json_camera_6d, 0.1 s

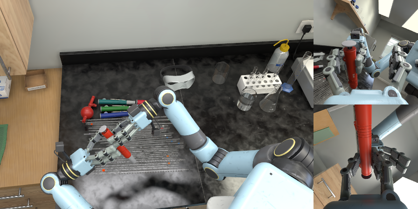R -151 118 1032, -78 63 -6, 40 43 -81, 22. L -144 107 987, 79 -62 3, 38 44 -81, 104. Camera 1209, 6 -58 -81
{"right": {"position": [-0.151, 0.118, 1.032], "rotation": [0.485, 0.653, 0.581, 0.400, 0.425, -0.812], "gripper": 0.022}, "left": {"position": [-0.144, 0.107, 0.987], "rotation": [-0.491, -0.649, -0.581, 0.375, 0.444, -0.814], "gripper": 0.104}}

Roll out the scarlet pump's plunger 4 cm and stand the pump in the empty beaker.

{"right": {"position": [-0.151, 0.118, 1.031], "rotation": [0.485, 0.653, 0.582, 0.401, 0.425, -0.812], "gripper": 0.000}, "left": {"position": [-0.137, 0.113, 0.985], "rotation": [-0.492, -0.649, -0.581, 0.376, 0.443, -0.814], "gripper": 0.104}}
